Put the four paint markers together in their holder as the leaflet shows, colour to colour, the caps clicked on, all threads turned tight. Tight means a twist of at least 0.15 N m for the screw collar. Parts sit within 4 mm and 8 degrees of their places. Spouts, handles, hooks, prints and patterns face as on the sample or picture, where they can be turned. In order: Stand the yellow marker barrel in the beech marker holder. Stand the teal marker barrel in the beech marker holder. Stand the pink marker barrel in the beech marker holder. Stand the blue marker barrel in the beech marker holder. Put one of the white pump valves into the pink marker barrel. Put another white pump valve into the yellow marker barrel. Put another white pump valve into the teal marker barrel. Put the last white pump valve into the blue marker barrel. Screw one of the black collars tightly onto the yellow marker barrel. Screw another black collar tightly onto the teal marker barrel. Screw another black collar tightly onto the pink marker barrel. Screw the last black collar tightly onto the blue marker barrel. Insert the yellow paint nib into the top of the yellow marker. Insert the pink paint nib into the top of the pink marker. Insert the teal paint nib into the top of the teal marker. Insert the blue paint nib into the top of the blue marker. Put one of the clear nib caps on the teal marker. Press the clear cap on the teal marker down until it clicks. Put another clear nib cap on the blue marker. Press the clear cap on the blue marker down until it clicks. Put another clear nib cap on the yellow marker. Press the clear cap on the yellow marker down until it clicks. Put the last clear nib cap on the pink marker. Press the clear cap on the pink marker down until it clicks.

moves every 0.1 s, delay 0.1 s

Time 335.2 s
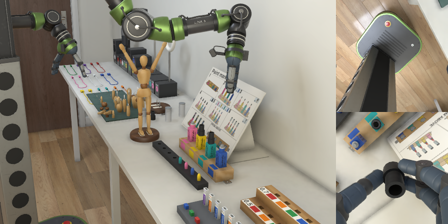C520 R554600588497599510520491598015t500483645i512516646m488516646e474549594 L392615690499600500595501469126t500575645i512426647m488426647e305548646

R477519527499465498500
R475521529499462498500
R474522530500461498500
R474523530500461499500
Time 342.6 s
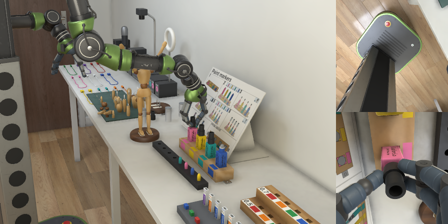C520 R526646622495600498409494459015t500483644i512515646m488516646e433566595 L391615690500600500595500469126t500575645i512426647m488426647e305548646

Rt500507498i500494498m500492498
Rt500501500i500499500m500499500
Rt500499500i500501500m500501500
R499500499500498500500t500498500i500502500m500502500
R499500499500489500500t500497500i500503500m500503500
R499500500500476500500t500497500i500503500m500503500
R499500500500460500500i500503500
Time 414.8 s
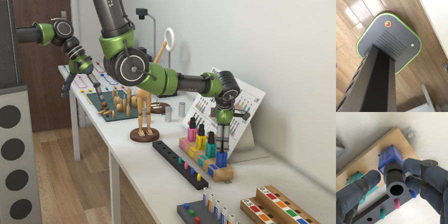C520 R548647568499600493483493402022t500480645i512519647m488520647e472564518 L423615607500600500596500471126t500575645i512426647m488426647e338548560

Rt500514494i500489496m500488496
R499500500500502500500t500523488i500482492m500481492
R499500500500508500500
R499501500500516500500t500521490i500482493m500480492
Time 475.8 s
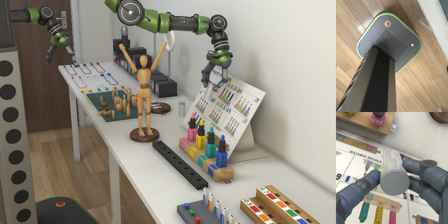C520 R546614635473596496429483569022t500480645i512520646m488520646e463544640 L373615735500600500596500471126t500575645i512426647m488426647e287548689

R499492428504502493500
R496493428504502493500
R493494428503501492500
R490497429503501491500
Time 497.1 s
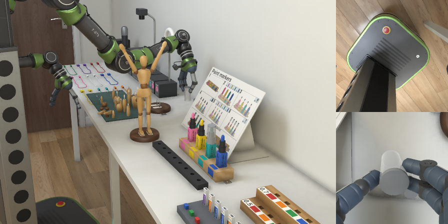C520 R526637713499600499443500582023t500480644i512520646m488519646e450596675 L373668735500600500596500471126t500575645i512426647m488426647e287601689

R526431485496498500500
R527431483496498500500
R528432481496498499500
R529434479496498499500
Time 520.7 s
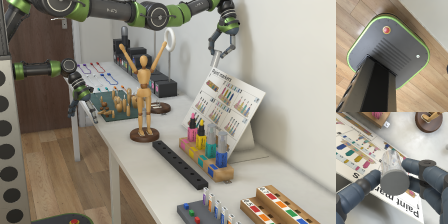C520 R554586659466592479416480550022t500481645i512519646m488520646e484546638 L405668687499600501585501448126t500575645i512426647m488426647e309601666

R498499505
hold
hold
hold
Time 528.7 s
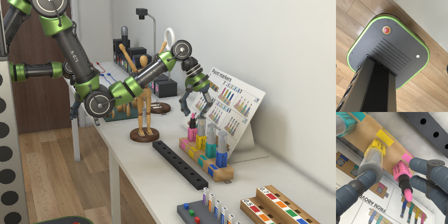C520 R526631606495600502406495534037t500474644i512528647m488528646e439614590 L407668684500600500584500446126t500575645i512426647m488426647e313601663

R499522500t500496502
R498525500t500494503
R497527500t500493504
R497528500t500491505
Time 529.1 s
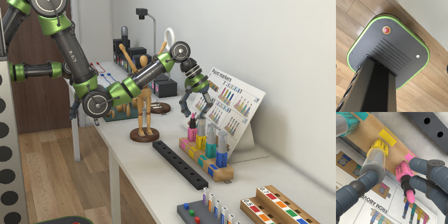C520 R527631606498600501406498534035t500476642i512528647m488528646e438614590 L407668684500600500584500446126t500575645i512426647m488426647e313601663

R497526500t500490505
R497521500t500489506
R497514501t500488506
R497507500t500488506
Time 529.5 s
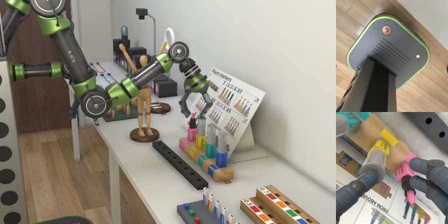C520 R526631606500600501406500534036t500475643i512528647m488528646e437615589 L406668684500600500584500446126t500575645i512426647m488426647e313601663

R498501500t500488505
R499497500t500489504
R500493500
R499494499
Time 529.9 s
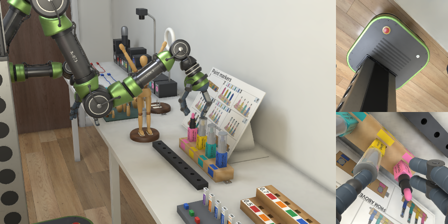C520 R526630606496600501406496534044t500467648i512528647m488528646e439614590 L407668684500600500584500446126t500575645i512426647m488426647e313601663

R499495499t500497500
Rt500505498
Rt500508497
Rt500507497
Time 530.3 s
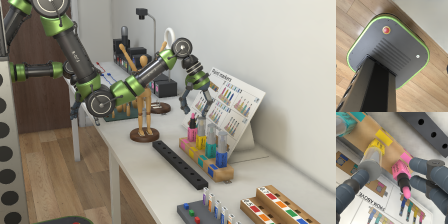C520 R526628606494600502406494534046t500465648i512528647m488528646e440614590 L407668684500600500584500446126t500575645i512426647m488426647e313601663

hold
R500498501t500499499i500503500m500502500
R501491504
R504483510500501502500i500502500
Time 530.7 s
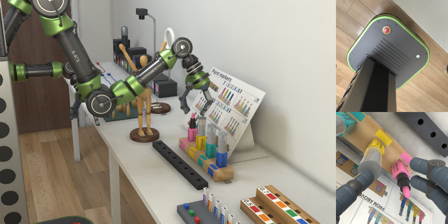C520 R526628606494600502406493534042t500470645i512529647m488529646e440614590 L407668684500600500584500446126t500575645i512426647m488426647e313601663

R508474521499502504500
R513468533499502506500
R517465546499503508500
R520464554499503509500
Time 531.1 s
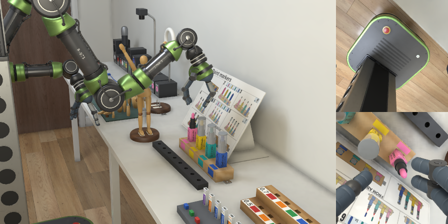C520 R529620613489599501407490536045t500468645i512530647m488530646e448610594 L407668683500600500584500446126t500575645i512426647m488426647e313601663

R522464559499503510500
R522465562499503510500
R521466563499503511500
R520467564499504511500
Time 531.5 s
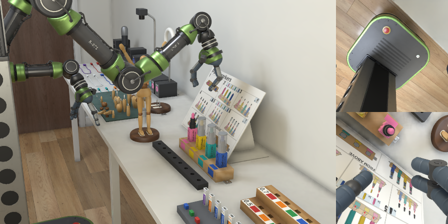C520 R537608634477597500411478540045t500468645i512530647m488530646e467593609 L407668684500600500584500446126t500575645i512426647m488426647e312601663

R517468565499504512500
R513469566497504512500
R505471568495503511500
R496474568493503508500
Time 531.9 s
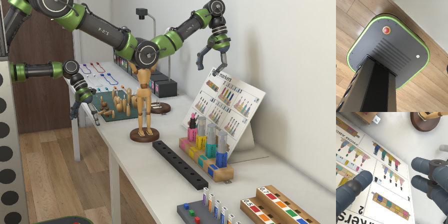C520 R542599653465594499416469544045t500468645i512530647m488530646e476577619 L407668684500600500584500446126t500575645i512426647m488426647e312601663

R485479568491502503500
R474484566490501499500
R465488564491499494500
R458492562492499491500
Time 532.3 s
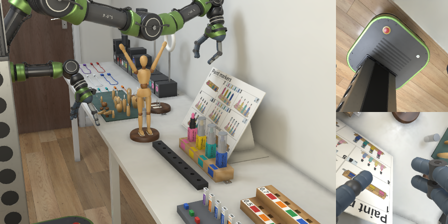C520 R538592675461591491418470548045t500468645i512530647m488530646e479555635 L407668684500600500584500446126t500575645i512426647m488426647e312601663

R453495559492498489500
R449498556492498489500
R446501553493497489500
R444505550493497488500
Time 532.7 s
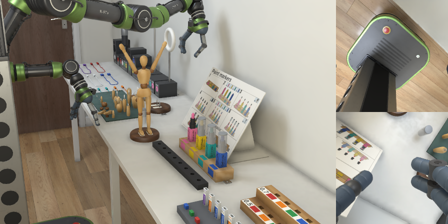C520 R521591697473594480414486549045t500468645i512530647m488530646e466549651 L407668684500600500584500446126t500575645i512426647m488426647e312601663

R442512545493496488500
R440519540493496487500
R440527533494495487500
R441535527495495487500
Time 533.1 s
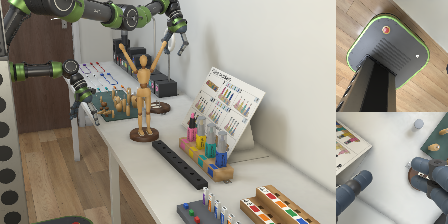C520 R505595710486595473411500546045t500468645i512530647m488530646e455550658 L407668684500600500584500446126t500575645i512426647m488426647e312601663

R442542519496495487500
R445548510498494488500
R450552497503494490500
R457556484508494494500
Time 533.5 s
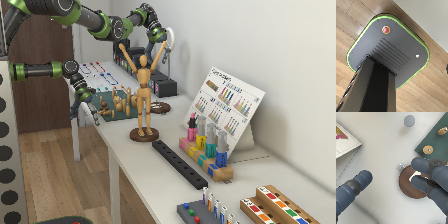C520 R487609716501595468410515540045t500468645i512530647m488530646e441562661 L407668684500600500584500446126t500575645i512426647m488426647e312601663

R466557471513495500500
R474558462516496504500
R481558457518497507500
R486556457518497508500
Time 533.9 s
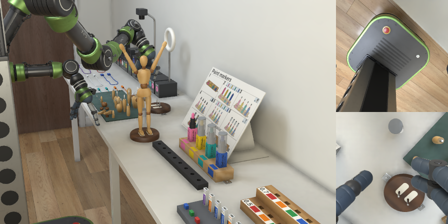C520 R477628708504598482408510537045t500468645i512530647m488530646e431588647 L407668684500600500584500446126t500575645i512426647m488426647e312601663

R489552462516497508500
R492546469513498507500
R494538480
R497528489505499502500
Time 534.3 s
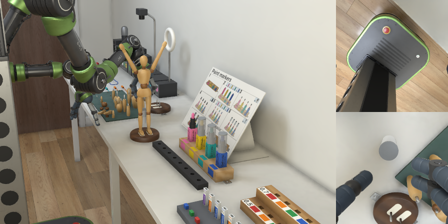C520 R473646696495600500406496535045t500468645i512530647m488530646e426607625 L407668684500600500584500446126t500575645i512426647m488426647e313601663

R498516496
hold
R500502499500500500500
R500500499
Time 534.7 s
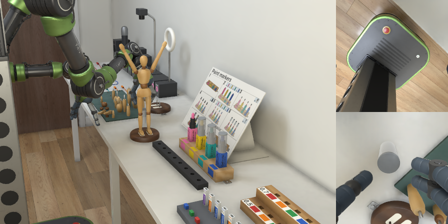C520 R472650696495600502406495534045t500468645i512530647m488530646e425608622 L407668684500600500584500446126t500575645i512426647m488426647e313601663

hold
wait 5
R500500497
R501502496
R502504494
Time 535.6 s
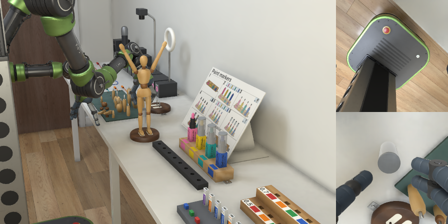C520 R473651695495600502406495534045t500468645i512530647m488530646e425608622 L407668684500600500584500446126t500575645i512426647m488426647e313601663

R502505495
R501506496
R500506497
R500508498
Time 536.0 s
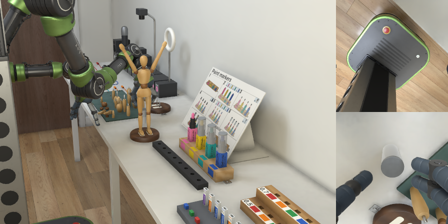C520 R473652694495600502406495534045t500468645i512530647m488530646e425609621 L407668684500600500584500446126t500575645i512426647m488426647e313601663

R500509499
R500512499
R499514499
R499514499
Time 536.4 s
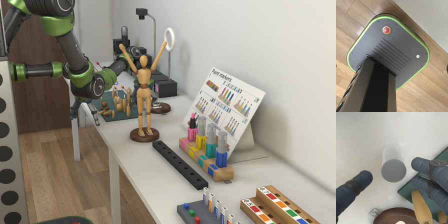C520 R473655694495600502406495534045t500468645i512530647m488530646e425609621 L407668684500600500584500446126t500575645i512426647m488426647e313601663

R499512499
R500509499
R500507499
hold
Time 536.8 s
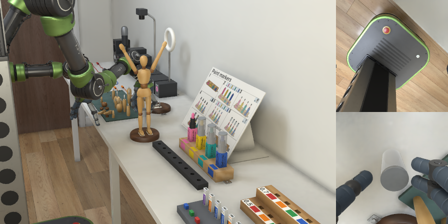C520 R473660694495600501406495534045t500468645i512530647m488530646e425609620 L407668684500600500584500446126t500575645i512426647m488426647e313601663

hold
hold
hold
Rt500508500i500492500m500492500
Rt500512500i500488500m500489500
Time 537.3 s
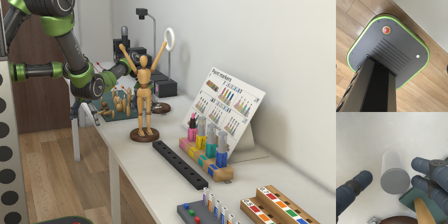C520 R473661694495600502406495534044t500469645i512530647m488530646e425609620 L407668684500600500584500446126t500575645i512426647m488426647e313601663

Rt500512500i500488500m500489500
Rt500502500i500498500m500498500
Rt500505498i500496498m500496499
Rt500508497i500494498m500494498
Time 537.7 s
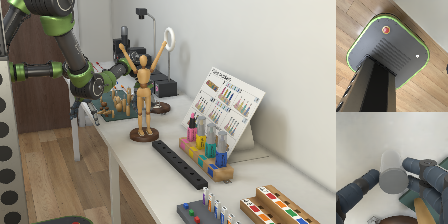C520 R473661694495600502406495534026t500478646i512521647m488521647e425609620 L407668684500600500584500446126t500575645i512426647m488426647e313601663

hold
hold
R500492500500500499500t500507498i500494498m500494498
R500482503499501499500
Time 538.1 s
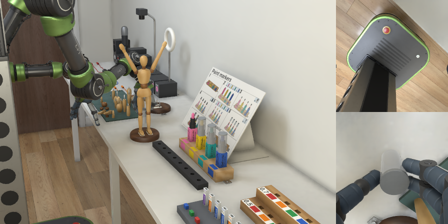C520 R473661694495600502406495534023t500480645i512520646m488520646e425609620 L407668684500600500584500446126t500575645i512426647m488426647e313601663

R502469510496502497500
R503459518494503496500
R506449528491504494500
R507443534489504493500
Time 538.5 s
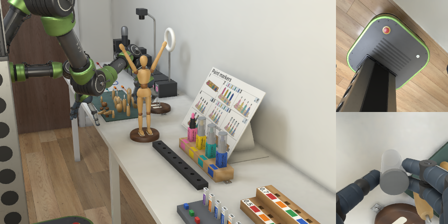C520 R474651698498600497407499536023t500480645i512520646m488520646e426607625 L407668684500600500584500446126t500575645i512426647m488426647e313601663

R510439537488505493500
R512438538488505493500
R518439537487506494500
R523439534487506496500
